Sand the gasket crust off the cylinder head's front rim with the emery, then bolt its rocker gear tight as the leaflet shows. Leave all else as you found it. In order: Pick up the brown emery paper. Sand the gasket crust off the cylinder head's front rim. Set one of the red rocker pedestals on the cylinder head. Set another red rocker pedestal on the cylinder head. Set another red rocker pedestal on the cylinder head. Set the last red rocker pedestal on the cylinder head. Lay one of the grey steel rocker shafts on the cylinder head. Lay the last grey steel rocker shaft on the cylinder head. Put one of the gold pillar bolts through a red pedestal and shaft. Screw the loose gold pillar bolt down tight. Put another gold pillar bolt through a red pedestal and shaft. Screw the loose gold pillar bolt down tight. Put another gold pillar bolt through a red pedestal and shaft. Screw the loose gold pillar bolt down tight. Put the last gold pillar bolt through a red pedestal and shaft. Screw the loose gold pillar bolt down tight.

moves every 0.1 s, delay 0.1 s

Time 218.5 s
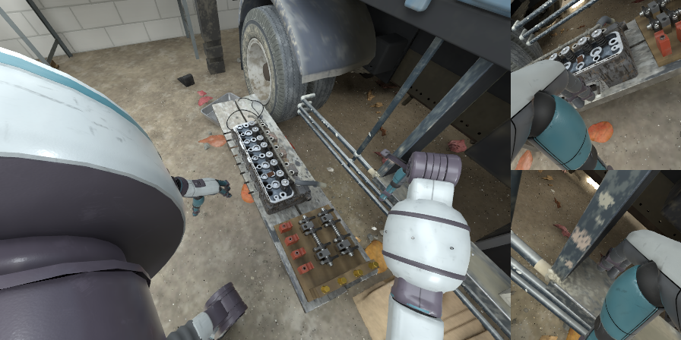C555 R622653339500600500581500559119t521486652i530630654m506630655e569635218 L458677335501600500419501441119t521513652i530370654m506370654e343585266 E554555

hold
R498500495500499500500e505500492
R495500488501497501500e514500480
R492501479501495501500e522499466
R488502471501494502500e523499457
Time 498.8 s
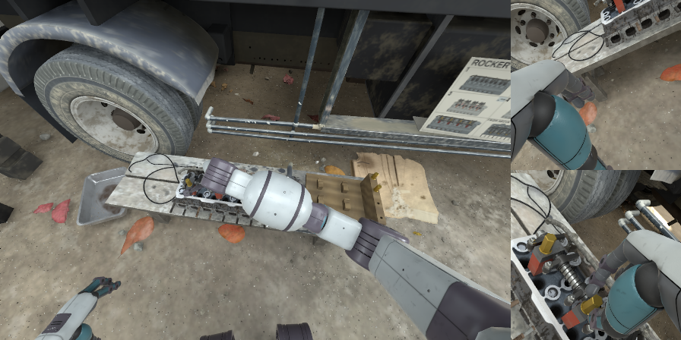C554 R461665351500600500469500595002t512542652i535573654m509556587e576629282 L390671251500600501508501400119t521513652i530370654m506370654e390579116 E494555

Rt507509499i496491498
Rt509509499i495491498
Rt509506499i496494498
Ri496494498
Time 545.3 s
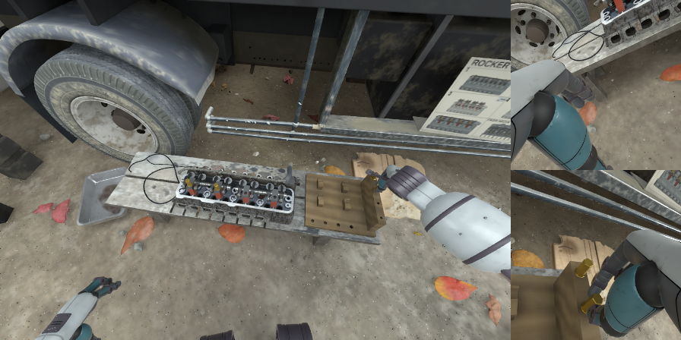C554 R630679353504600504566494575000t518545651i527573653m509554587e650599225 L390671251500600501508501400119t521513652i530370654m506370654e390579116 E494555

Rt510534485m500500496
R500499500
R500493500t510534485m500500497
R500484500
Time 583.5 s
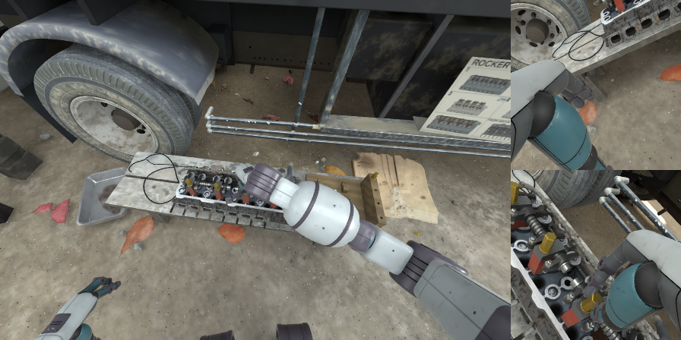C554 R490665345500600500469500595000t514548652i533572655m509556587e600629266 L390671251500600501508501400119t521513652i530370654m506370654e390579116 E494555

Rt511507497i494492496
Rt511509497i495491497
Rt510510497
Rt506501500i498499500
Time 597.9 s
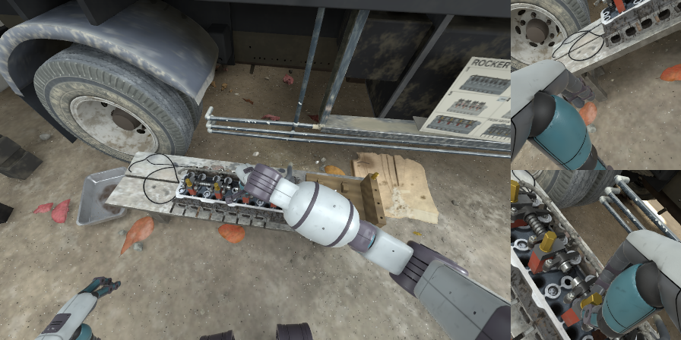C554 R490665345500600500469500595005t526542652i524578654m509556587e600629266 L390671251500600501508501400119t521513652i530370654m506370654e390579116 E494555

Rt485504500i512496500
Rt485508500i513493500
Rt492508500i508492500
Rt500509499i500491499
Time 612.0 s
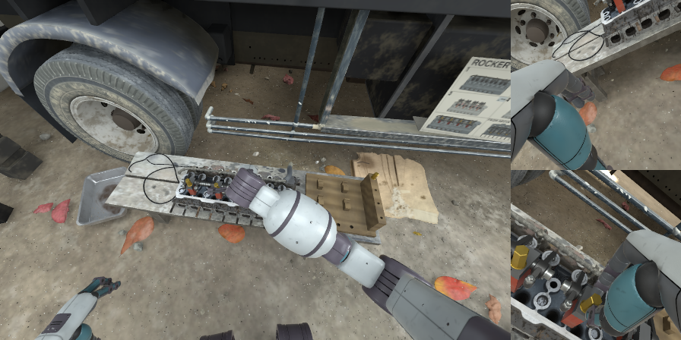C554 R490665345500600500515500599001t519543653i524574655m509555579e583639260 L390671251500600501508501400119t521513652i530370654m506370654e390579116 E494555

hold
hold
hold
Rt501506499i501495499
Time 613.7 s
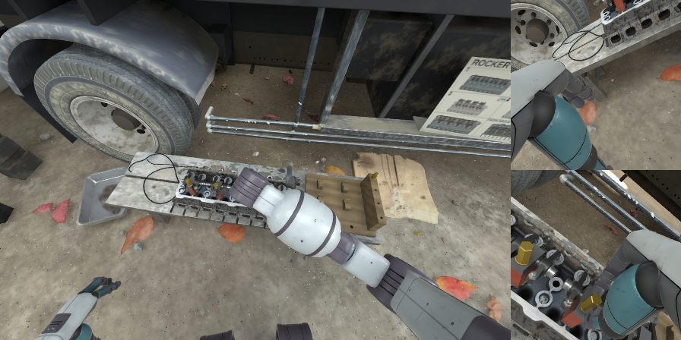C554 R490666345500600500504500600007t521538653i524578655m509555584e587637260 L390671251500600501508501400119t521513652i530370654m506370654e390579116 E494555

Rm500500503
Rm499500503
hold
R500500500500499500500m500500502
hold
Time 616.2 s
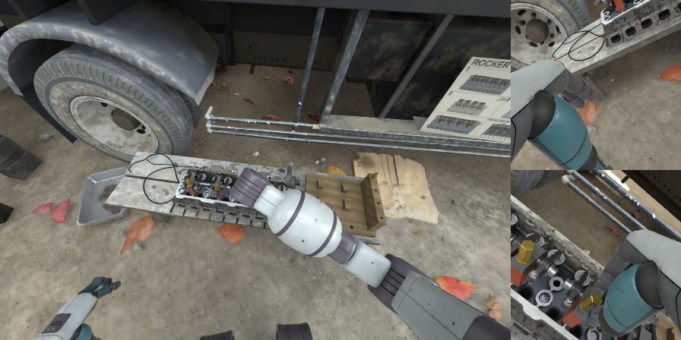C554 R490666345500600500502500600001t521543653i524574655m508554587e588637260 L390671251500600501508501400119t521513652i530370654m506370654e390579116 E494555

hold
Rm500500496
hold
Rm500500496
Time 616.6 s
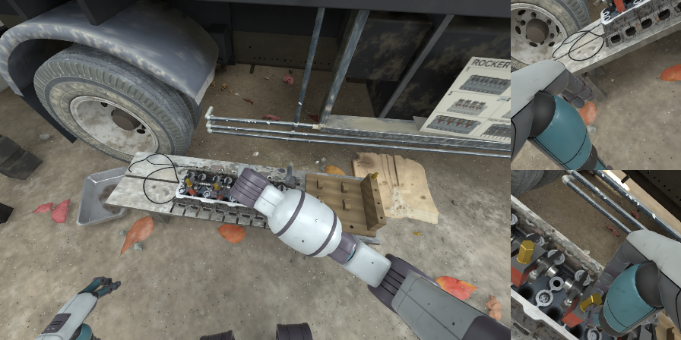C554 R490666345500600500502500600001t521543653i524574655m508554583e588637260 L390671251500600501508501400119t521513652i530370654m506370654e390579116 E494555

R500500500
Rm500501498
hold
hold
R500499500500502500500
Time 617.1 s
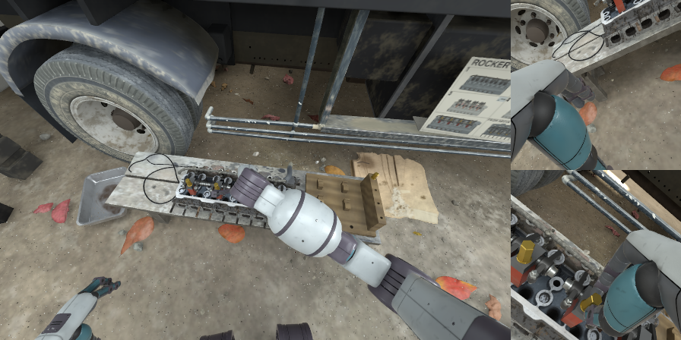C554 R490666345500600500502500600001t521543653i524574655m509555579e588637260 L390671251500600501508501400119t521513652i530370654m506370654e390579116 E494555

R500500500500507500500
R500500500500510500500
R499500500500511500500
R500500500500511500500
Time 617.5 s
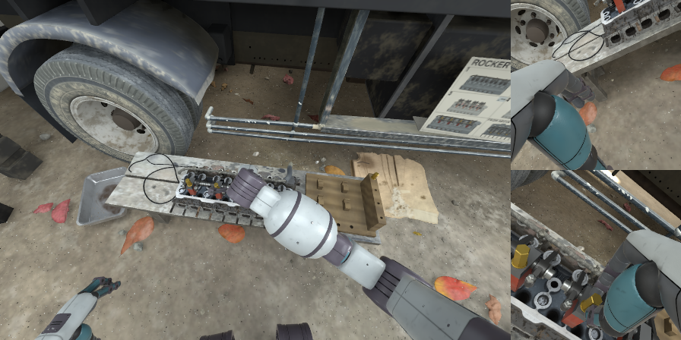C554 R490666345499600500512500599001t520543653i524574655m509555579e584638259 L390671251500600501508501400119t521513652i530370654m506370654e390579116 E494555

R500500500500511499500
R500500500500512499500
R500500500500512499500
R501500500500511500500t505510498m500501499
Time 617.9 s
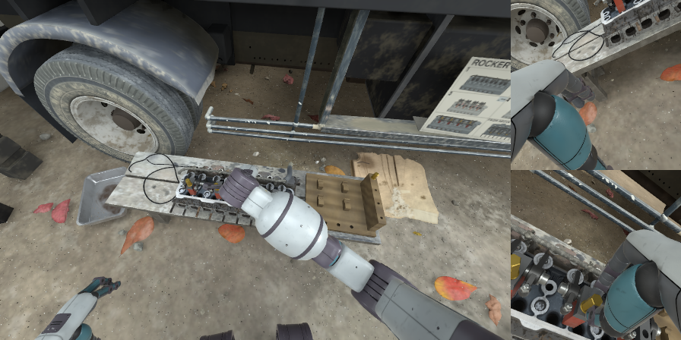C554 R490666345499600500528500596001t519543652i524574655m509555579e578641258 L390671251500600501508501400119t521513652i530370654m506370654e390579116 E494555

R500500500500496500500
hold
hold
hold
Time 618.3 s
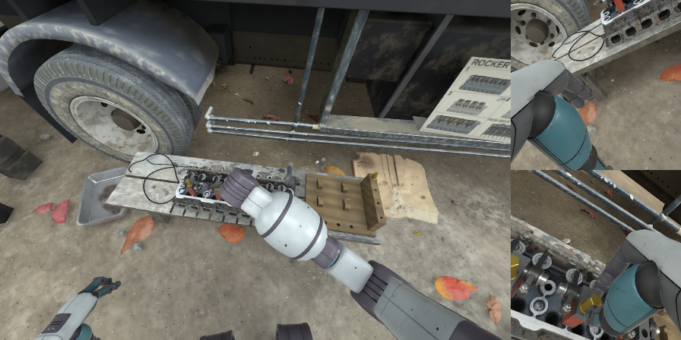C554 R490666345499600500527500596002t520543653i524574655m509556578e577641257 L390671251500600501508501400119t521513652i530370654m506370654e389579116 E494555

hold
Rt502505499i500495499
Rt501500500i500499500
Rt500499500i500501500
hold
Rt500499500i500501500
Rt501499500
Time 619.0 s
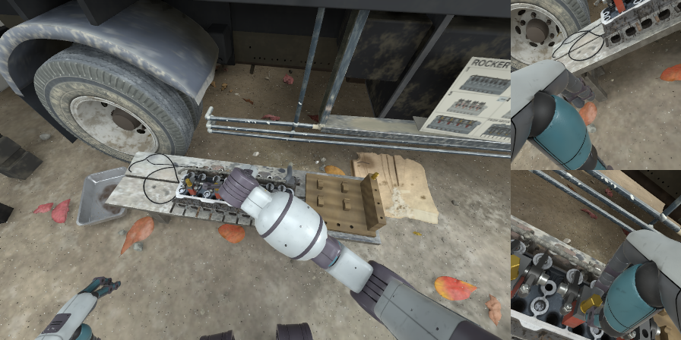C554 R490666345499600500527500596005t519540653i524576655m509556578e577641257 L390671251500600501508501400119t521513652i530370654m506370654e390579116 E494555

Rt501497500i500502500
Ri500502500
Rt500499500
Rm500499505
Rt501500500
Rm500499510
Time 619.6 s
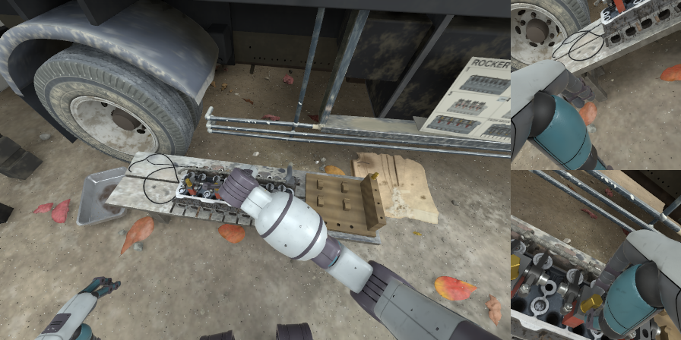C554 R490666345499600500527500596008t520538653i524578655m509555579e577641257 L390671251500600501508501400119t521513652i530370654m506370654e390579116 E494555

Rm500501506
Rm500500504
Rm500500503
Rm500500503
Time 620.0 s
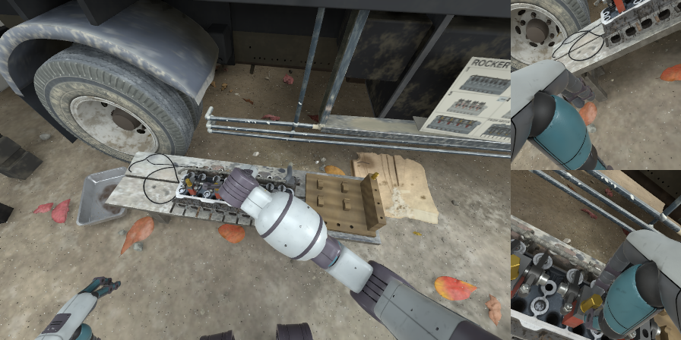C554 R490666345499600500527500596008t521538653i524578655m509555588e577641257 L390671251500600501508501400119t521513652i530370654m506370654e390579116 E494555

Rt500497500i499503500
Rt501494500i499506500m500500503
Ri499505500
hold
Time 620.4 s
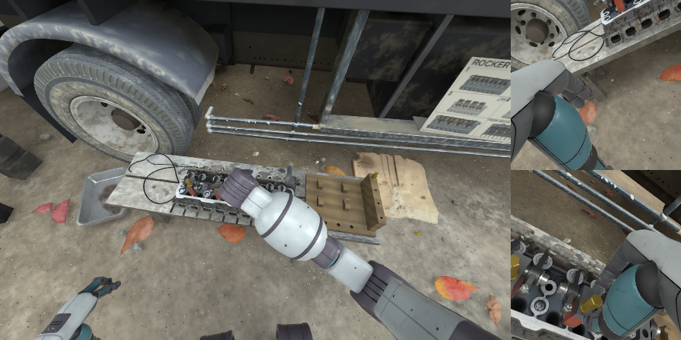C554 R490666345499600500527500596013t521535653i523581655m509555591e577641257 L390671251500600501508501400119t521513652i530370654m506370654e390579116 E494555

Rt500499500m500500501
hold
R500497500500499500500
R500491500500498500500
R500490500500494500500
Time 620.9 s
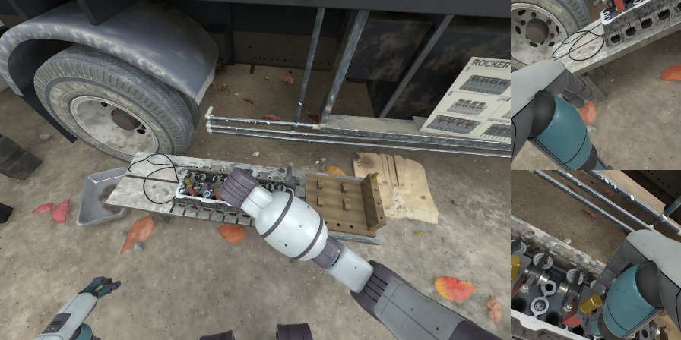C554 R490665345500600500526500597016t522532653i523583655m509555593e577641257 L390671251500600501508501400119t521513652i530370654m506370654e390579116 E494555

R500494500500487500500e518493508
R500498501500483500500e525490509
R500499501500481500500
R500499500500481501500
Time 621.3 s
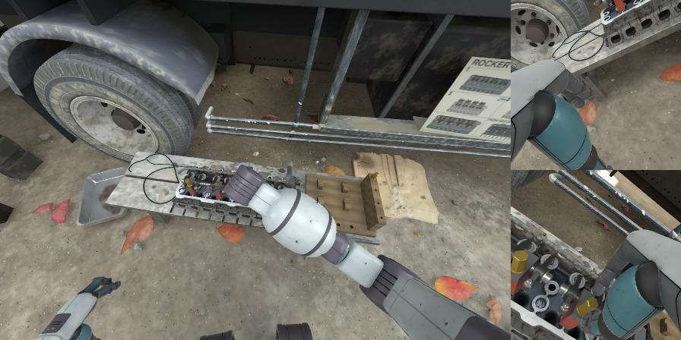C554 R490662345500600500508500600016t522532653i523583655m509555593e583638260 L390671251500600501508501400119t521513652i530370654m506370654e390579116 E494555

R501500500500481501500
R501499501500481501500
R500499501499481501500
R500500501499481501500e523485511
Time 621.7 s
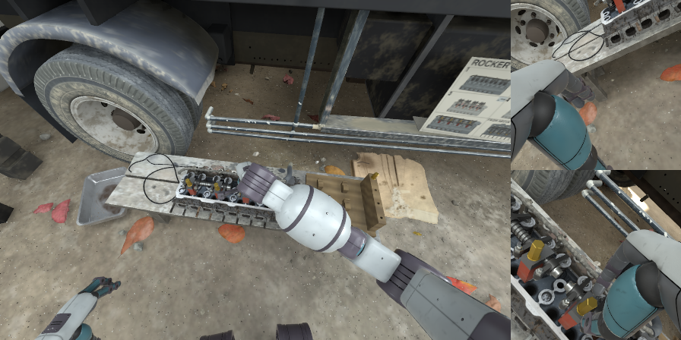C554 R490662345500600501480500598016t522532653i523583655m509555593e593634262 L390671251500600501508501400119t521513652i530370654m506370654e390579116 E494555

R500500500500481501500
R501499501500481501500
R501499501500481501500
R500499501499482500500
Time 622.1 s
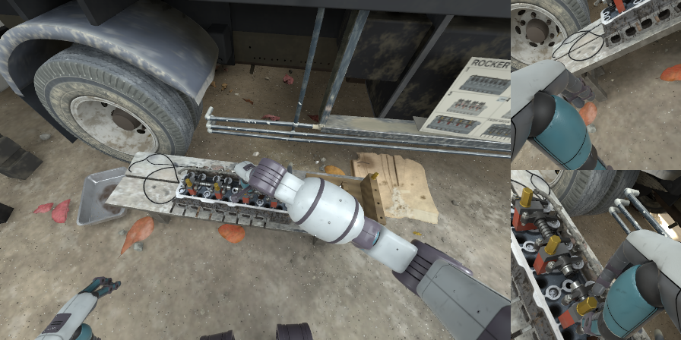C554 R490662345500600501454500589016t522532653i523583655m509555593e601628267 L390671251500600501508501400119t521513652i530370654m506370654e390579116 E494555

R500500500499485500500
R500500500499489501500
hold
R500500500
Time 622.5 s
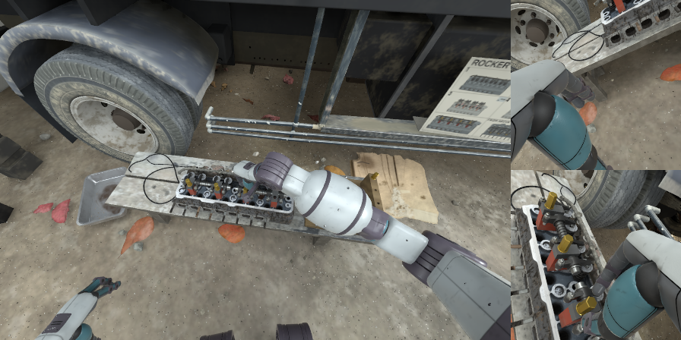C554 R490662345500600500438500579016t522532653i523583655m509555593e607623271 L390671251500600501508501400119t521513652i530370654m506370654e390579116 E494555

R500501500500500500500
hold
R500500500
hold
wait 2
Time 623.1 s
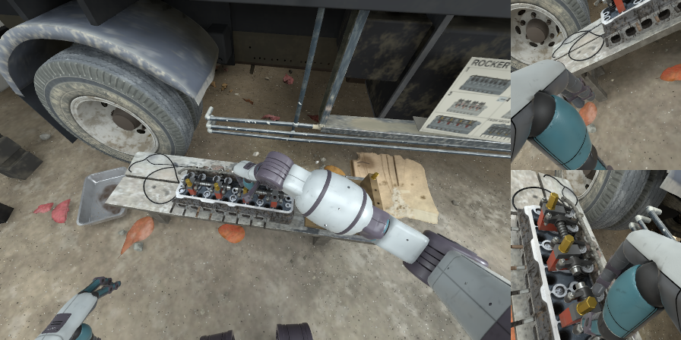C554 R490662345500600500438500578016t522532653i523583655m509555593e607623271 L390671251500600501508501400119t521513652i530370654m506370654e390579116 E494555

R499500500
hold
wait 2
R500500500500497500500t500504500i500497500
R500501500500494500500t500506499i501493499m500500499
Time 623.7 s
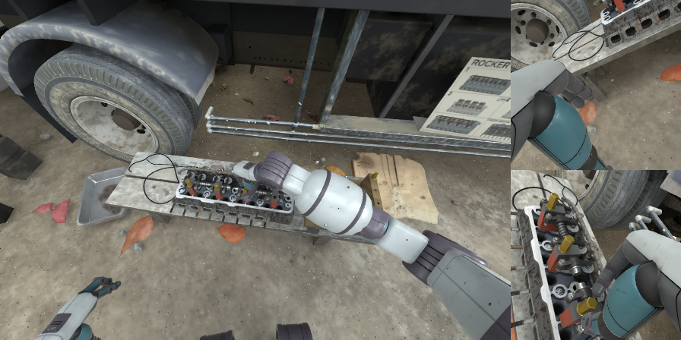C554 R490662345500600500438500578016t522532653i523583655m509555593e607623271 L390671251500600501508501400119t521513652i530370654m506370654e390579116 E494555

R500503501500491500500t500501500i500498500m500499500
R500504500500489500500t500502499i501496499m500499500
R499504500500487501500t500500501i500501500m500500501e510487511
R499505500499485501500i500501500e509486513
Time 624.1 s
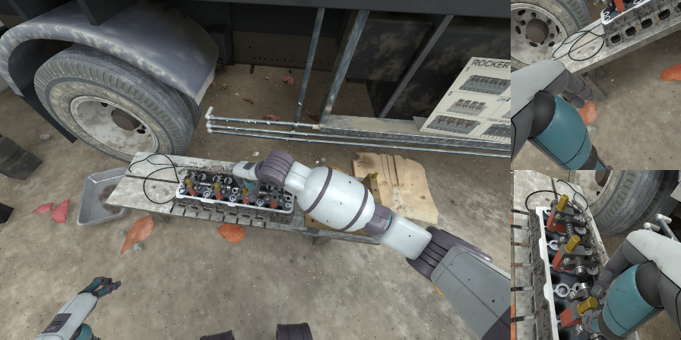C554 R490663346501600501429500570010t522536653i523579655m509554593e609621273 L390671251500600501508501400119t521513652i530370654m506370654e390579116 E494555

R499504501500486500500
R499504500499488500500
R499502500499491501500
R500501500500494501500
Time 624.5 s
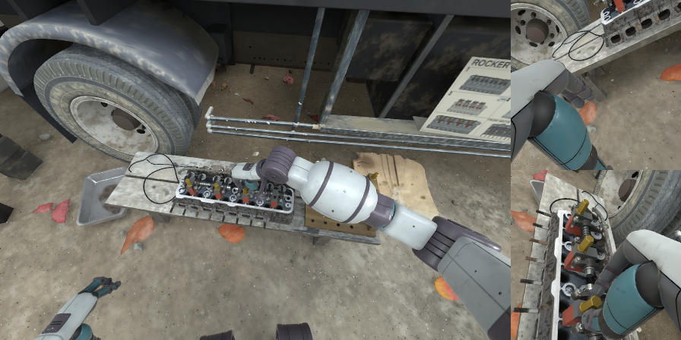C554 R489665345500600500417500555010t522537654i524580655m509554593e612616277 L390671251500600501508501400119t521513652i530370654m506370654e390579116 E494555

hold
R500500500500499500500
hold
Rt500505499i500497500
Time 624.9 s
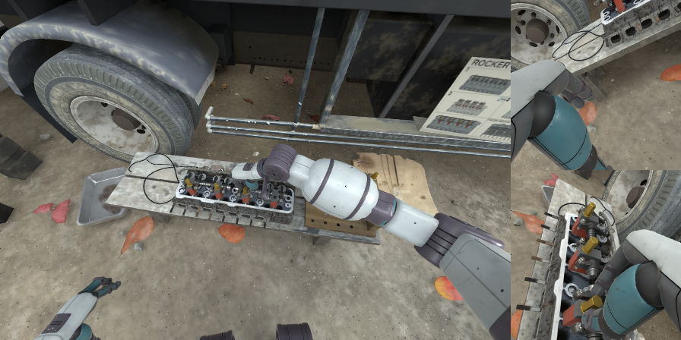C554 R489665345500600500414499550010t522537654i524580655m509554593e613615278 L390671251500600501508501400119t521513652i530370654m506370654e390579116 E494555

Rt500507499i500496500
Ri500496500
Rt500499500i501495500
R500500501i501496500
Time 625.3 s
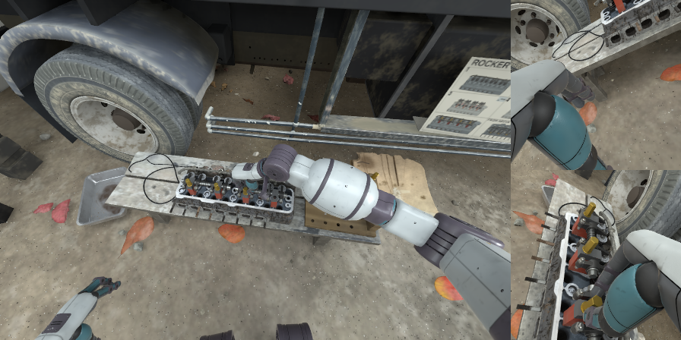C554 R489665345500600500414500550004t522541653i524576655m509554593e612615279 L390671251500600501508501400119t521513652i530370654m506370654e390579116 E494555

Ri501495500
Rt500507498i500494498m500500499
Rt502522493i503481492m500500496
Rt504535486i506469484
Rt504538484i507465482m500500496
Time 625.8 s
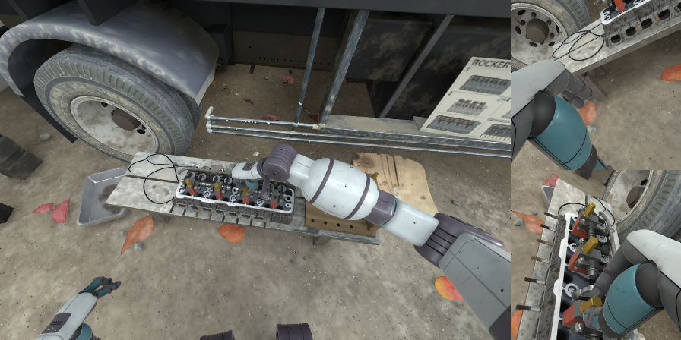C554 R489665346500600500414500550002t522541653i524572654m509554592e612615279 L390671251500600501508501400119t521513652i530370654m506370654e390579116 E494555

Ri507466483m500500496
Rt504536484m500500496
Rm500500496
Rm500500496
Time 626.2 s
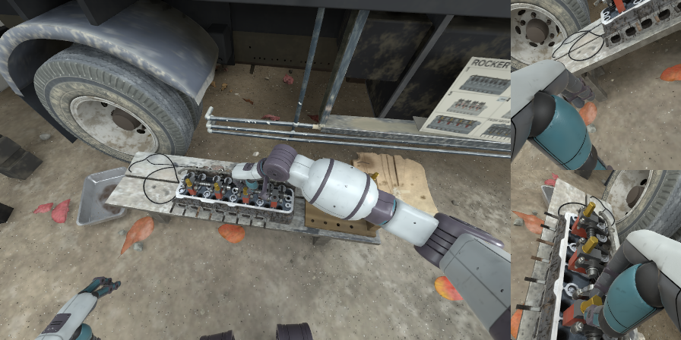C554 R489665345500600500414500551000t522542653i524571654m509555587e612615278 L390671251500600501508501400119t521513652i530370654m506370654e390579116 E494555

hold
Rm500500496
hold
Rm500500496
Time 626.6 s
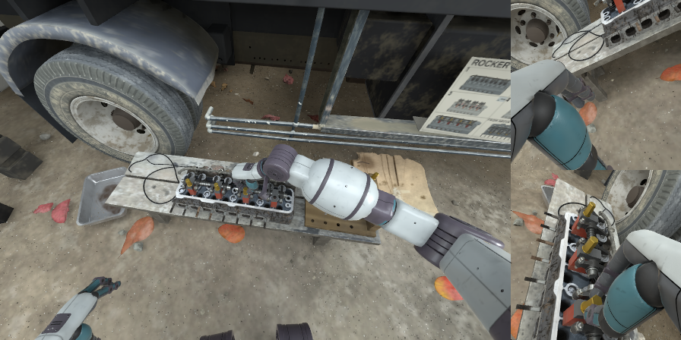C554 R489665345500600500414499551000t522542652i524572654m509555583e613615278 L390671251500600501508501400119t521513652i530370654m506370654e390579116 E494555

hold
R500499500500507500500
R500500500500521500500
R501500499500529500500
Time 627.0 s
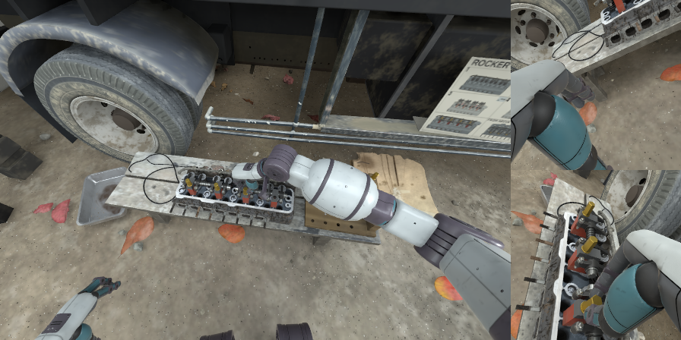C554 R489665345500600500416499554000t521542652i524572654m509555579e612616278 L390671251500600501508501400119t521513652i530370654m506370654e390579116 E494555

R501499499500530500500
R501499500500527499500
R502499500501524499500t511535485m500501500
R502499500501521499500e483515488
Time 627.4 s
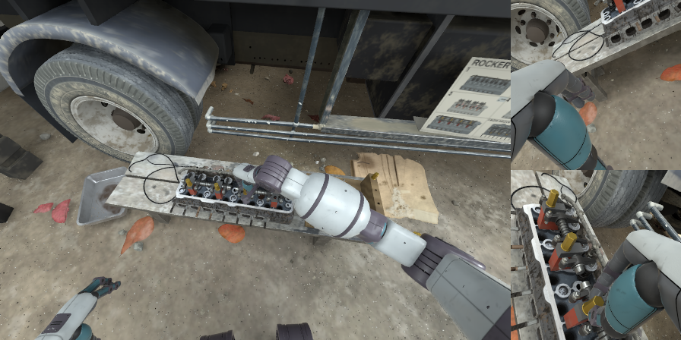C554 R489665345499600499444500583000t515543652i525571654m509555579e605626268 L390671251500600501508501400119t521513652i530370654m506370654e390579116 E494555

R503499500501519499500
R503499500500516498500
R503499500500512498500t516535485
R503499500500508499500
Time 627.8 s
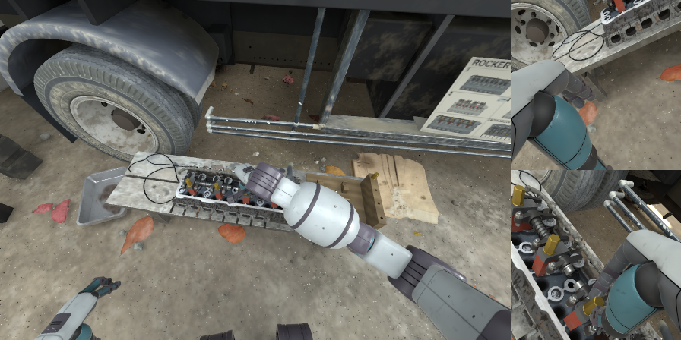C554 R489665345498600500468500595000t513544651i525571654m509556579e598631264 L390671251500600501508501400119t521513652i530370654m506370654e390579116 E494555

R503499499501507499500
R503499499500506499500t518535485i506468484
R504499499500506498500
R504499499500507498500
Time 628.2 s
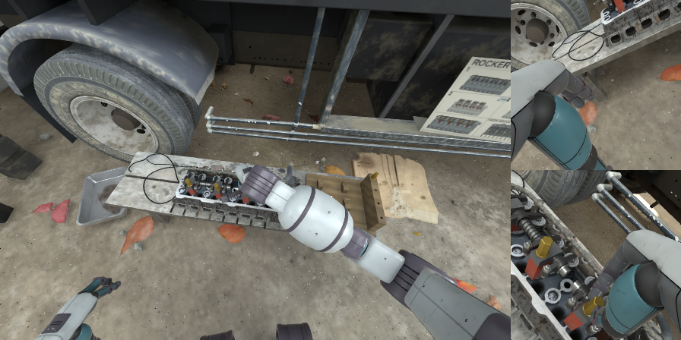C554 R489665345498600500477499597000t513544651i525571654m509556579e595634262 L390671251500600501508501400119t521513652i530370654m506370654e390579116 E494555

R504499499500507499500t519535485i506468484
R504499499500507499500
R504499499500507499500t520536484
R504500499500507499500
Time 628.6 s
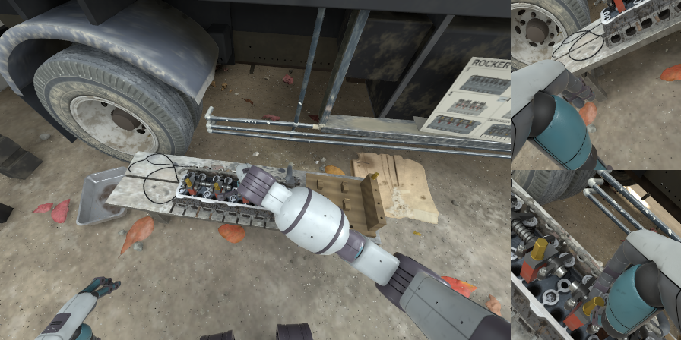C554 R489665345498600500486499599000t513544651i525571654m509556579e592635260 L390671251500600501508501400119t521513652i530370654m506370654e390579116 E494555

R504499499499507499500
Rt522536484
R503500499500503498500
hold
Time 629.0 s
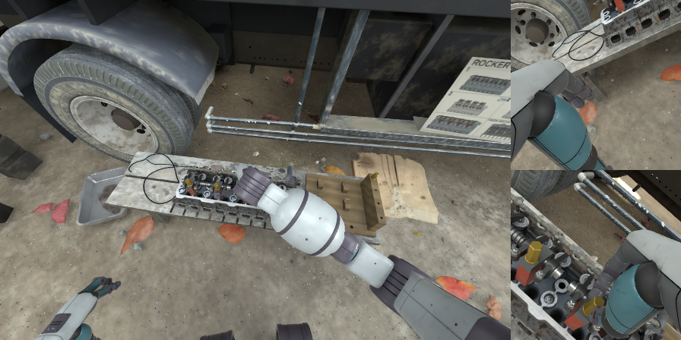C554 R489665345498600500493500600000t513544651i525571654m509556579e589637259 L390671251500600501508501400119t521513652i530370654m506370654e390579116 E494555

hold
R500500500500500500500t523536483
hold
hold
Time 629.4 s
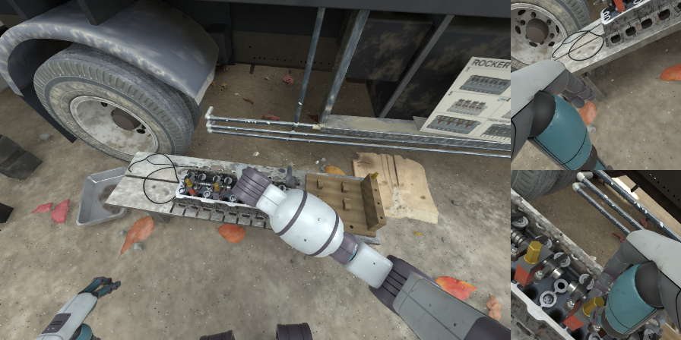C554 R489665345499600501494499600000t513543652i525570654m509556579e588637259 L390671251500600501508501400119t521513652i530370654m506370654e390579116 E494555

Rt524537483i505469485
R500500500500500500500
Rt525537483
hold
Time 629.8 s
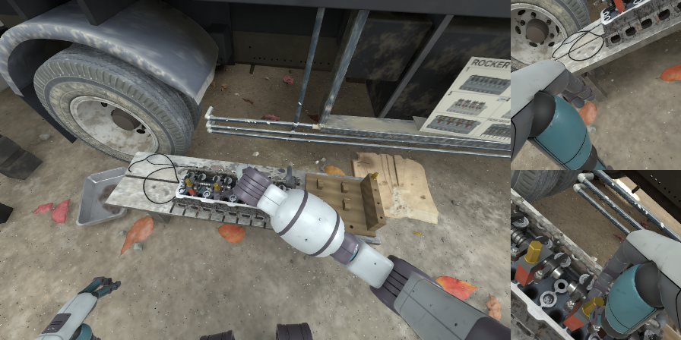C554 R489665345498600501492499600000t514543652i526570654m509556579e589637259 L390671251500600501508501400119t521513652i530370654m506370654e390579116 E494555

hold
Rt522537484
Rt513518495i501485494
Rt501500500i500500501
Rt500499500i500501500
hold
Rt502500500i500501499
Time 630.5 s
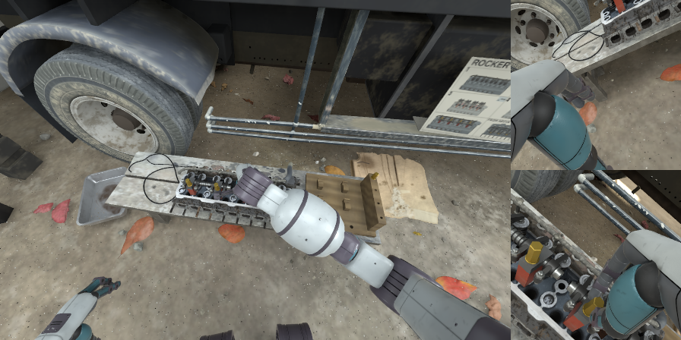C554 R489665345498600501493499600002t512541652i526572655m509556579e589637259 L390671251500600501508501400119t521513652i530370654m506370654e390579116 E494555

Rt502499500i500501500
Rt503495500i499506500m500500501
Rt507490500i498512500m500499507
Rt509490501i497512500m500500507
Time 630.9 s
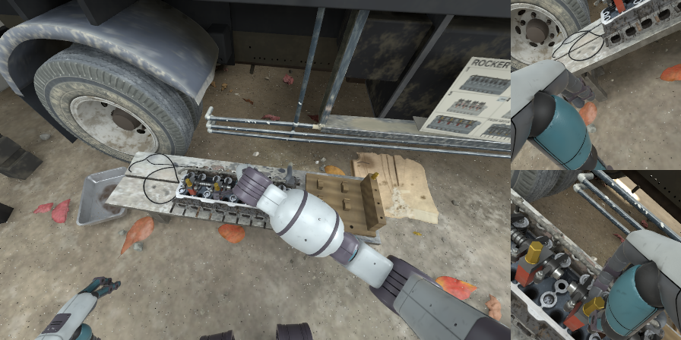C554 R489665345498600501493499600007t514538652i526575654m509556579e588637259 L390671251500600501508501400119t521513652i530370654m506370654e390579116 E494555

Rt506495501i498506500m500500507
Rt502500501m500500507
Rm500499506
Rm500500503
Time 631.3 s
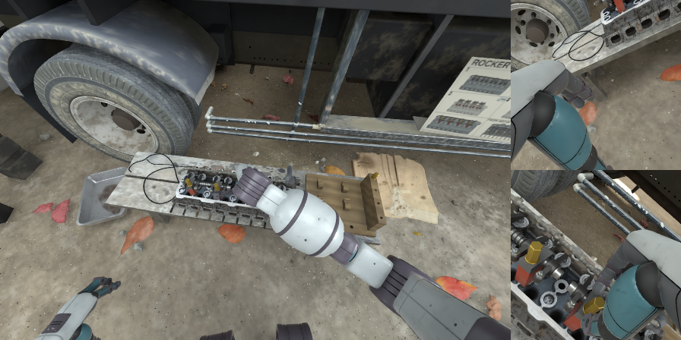C554 R489665345499600501493499600018t521531653i523584654m509555589e588637259 L390671251500600501508501400119t521513652i530370654m506370654e390579116 E494555

Rt500501500m500500502
Rm500500502
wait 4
R500500500499501499500
R500500500499502499500
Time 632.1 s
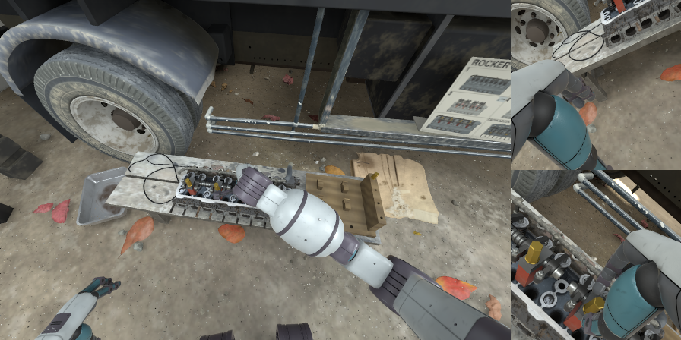C554 R489665345499600501493499600016t521532653i523584654m509554593e588637259 L390671251500600501508501400119t521513652i530370654m506370654e390579116 E494555

hold
hold
R501499500
R502491499
R505483499
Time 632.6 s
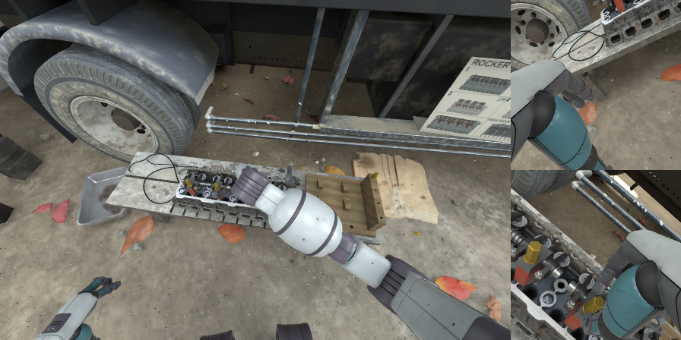C554 R489665345499600500495500600016t521532653i523584654m509554593e587637260 L390671251500600501508501400119t521513652i530370654m506370654e390579116 E494555

R513479501500502500500
R524481504500504499500
R537488507500506499500e524492498
R547495509500507500500e531491493
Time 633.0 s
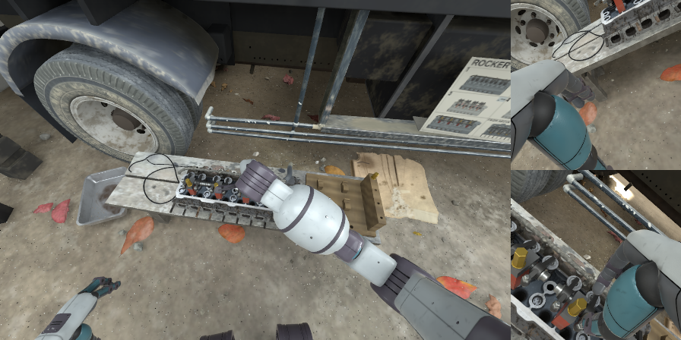C554 R495658346500600500498500600016t521532653i523584654m509554593e590636260 L390671251500600501508501400119t521513652i530370654m506370654e390579116 E494555

R552499510500508500500e533491488
R553500510501509500500e532490487
R552500510501509499500e531489487
R552500510501509499500e529489487
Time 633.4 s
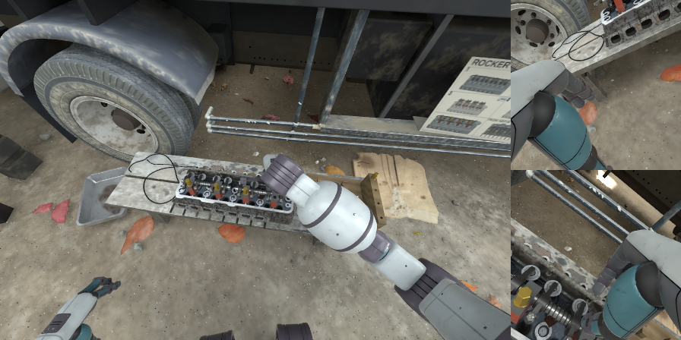C554 R515656349499600501509499600016t521532653i523584654m509554593e603632256 L390671251500600501508501400119t521513652i530370654m506370654e389579116 E494555

R552500510500509499500e528488487
R553500510500509499500e528487487
R553500510501509499500e527487488
R552500510501509499500e526487488
